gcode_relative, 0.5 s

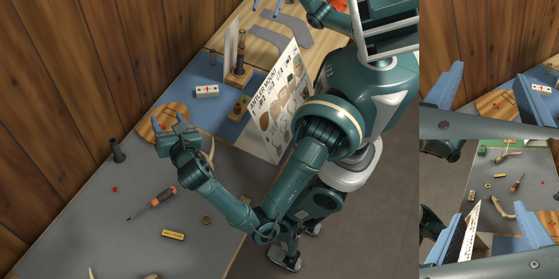R 405 -80 491, -19 86 -46, 94 30 17, 58. L 419 416 432, 84 -52 -15, -55 -81 -23, 60. Base. Camera -32 837 1187, 34 -47 -82, -82 -58 -1

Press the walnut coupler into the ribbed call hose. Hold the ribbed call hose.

T1 G91 G1 X4.7 Y-14.5 Z-31.0 A-13.9 B0.8 C15.7 S58.2
T2 G91 G1 X43.5 Y3.4 Z-54.6 A-1.4 B4.4 C6.9 S60.3
